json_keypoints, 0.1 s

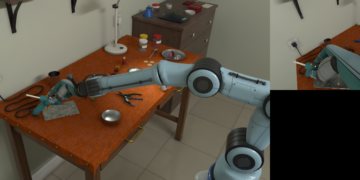R 692 706 89, -3 82 -58, 100 4 0, 9, tips 18 36 148, 18 72 149, 8 53 76, -11 49 68, -26 49 61. Camera -360 583 803, 81 -21 -54, -22 -97 4
{"arm": {"points": [696.5, 607.6, 158.0, 678.2, 704.9, 88.7, 706.7, 706.2, 88.8], "thumb": [17.8, 36.0, 147.8], "index": [18.3, 72.2, 149.1], "middle": [7.9, 52.6, 76.0], "ring": [-11.4, 48.7, 68.3], "little": [-25.6, 48.7, 61.5]}}

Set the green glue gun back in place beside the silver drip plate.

{"arm": {"points": [696.6, 607.6, 158.6, 682.5, 705.1, 89.4, 702.5, 706.0, 89.5], "thumb": [20.3, 62.6, 138.0], "index": [22.6, 46.4, 138.3], "middle": [7.8, 53.3, 75.1], "ring": [-12.5, 49.5, 66.7], "little": [-25.2, 48.8, 61.2]}}
